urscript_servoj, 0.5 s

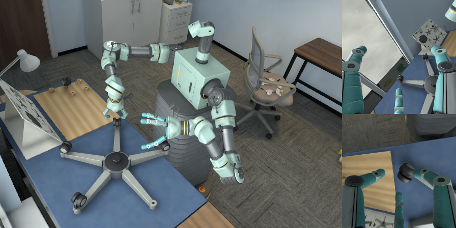R joints 97 19 -101 98 141 -123 57, 453 -115 134, -13 -30 -95, 42 85 -33, 68, tips 0 -42 147, 37 21 146, -37 21 146. L joints 23 53 8 144 -144 70 -85, 477 251 366, 88 -47 -8, -47 -88 -4, 142, tips 0 82 147, 71 -41 147, -71 -41 147. Torso joints 344. Base. Camera 884 951 1172, -45 -60 -66, -85 51 12
servoj([1.6875, 0.3374, -1.7632, 1.7185, 2.4606, -2.1408, 0.9905]) # right
rq_move(132) # right
set_thumb([0.000, -0.042, 0.147]) # right
set_index([0.037, 0.021, 0.146]) # right
set_middle([-0.037, 0.021, 0.146]) # right
servoj([0.4030, 0.9287, 0.1324, 2.5210, -2.5104, 1.2208, -1.4833]) # left
rq_move(0) # left
set_thumb([0.000, 0.082, 0.147]) # left
set_index([0.071, -0.041, 0.147]) # left
set_middle([-0.071, -0.041, 0.147]) # left
set_torso([0.344])
set_base([0.000, 0.000, 0.0000])

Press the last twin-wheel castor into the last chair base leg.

servoj([1.6636, 0.6982, -1.6953, 1.8876, 2.1647, -1.9530, 1.2418]) # right
rq_move(133) # right
set_thumb([0.000, -0.043, 0.146]) # right
servoj([0.3934, 0.9262, 0.1366, 2.5208, -2.5099, 1.2155, -1.4868]) # left
set_torso([0.345])
set_base([0.000, 0.000, -0.0002])
